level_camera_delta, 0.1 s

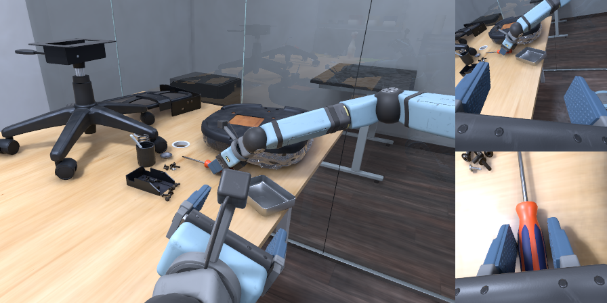R -22 470 911, -64 67 38, 51 -1 86, 41. L 16 238 309, 31 7 95, 87 38 -31, 94. Camera 492, 1 42 91, 100 -2 0

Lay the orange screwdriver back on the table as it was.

R499496499500500500501 L500501500
